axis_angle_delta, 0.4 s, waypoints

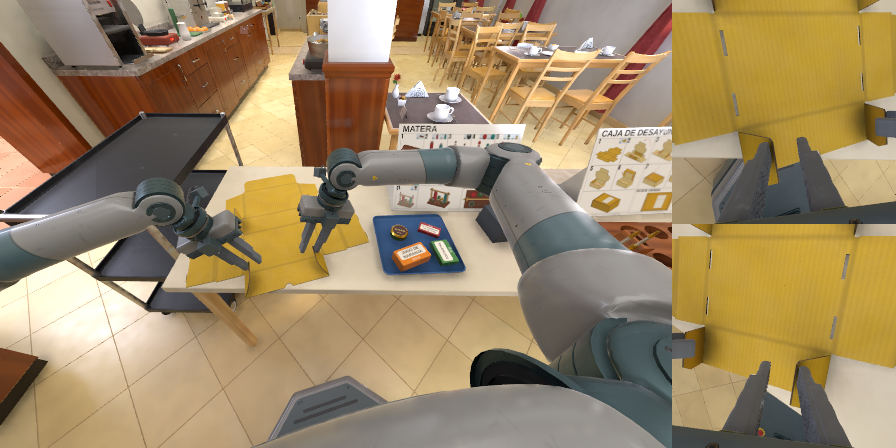R 515 -51 85, -1 36 -93, 2 -93 -37, 32. L 512 112 84, 1 -36 -93, 3 -93 36, 32. Base. Head -15 48. Camera 130 -21 606, 64 -18 -74, -27 -96 0

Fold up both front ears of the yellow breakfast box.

right position: -0.1 3.6 -4.5; rotation: 1.00 0.01 -0.01 9.7; gripper: 3.2
left position: 0.1 -3.6 -4.6; rotation: -1.00 -0.04 -0.01 9.4; gripper: 3.2
base: 0.0 0.0 0.0
head: 0.1 0.0
